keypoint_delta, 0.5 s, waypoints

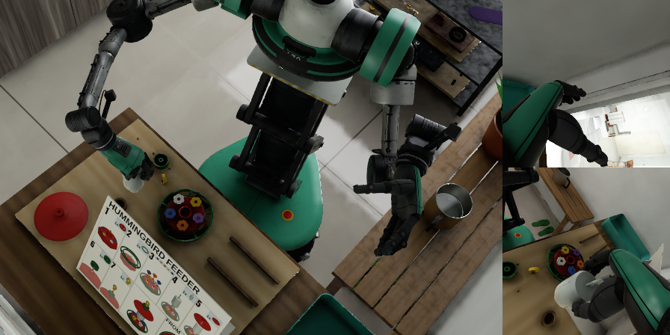R -168 1400 669, -2 100 -5, 95 0 -32, 48, tips 15 15 124, 24 78 125, 6 78 125, -10 41 57, -21 41 52. L 313 955 378, -87 -10 -48, -43 -31 85, 96, tips 15 12 123, 21 -106 124, 4 -106 125, -13 -107 122, -28 -104 102. Base. Camera 1628, 9 89 44, 100 -10 0

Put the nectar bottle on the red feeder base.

R585508476519500466493500537t501522496i499488498m500489497r499501499l500501499 L500500500
